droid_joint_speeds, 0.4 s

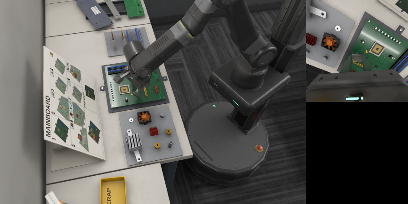R joints 16 42 83 0 55 -23, 539 -202 908, 0 1 -100, 13 -99 -1, 29. Torso joints 449. Base. Camera 948 420 1882, -36 -45 -82, -79 61 1

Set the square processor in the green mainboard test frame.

[0.16, 0.12, -0.20, 0.01, 0.08, 0.54, 0.83, 0.000, 0.000, 0.000, 0.000]
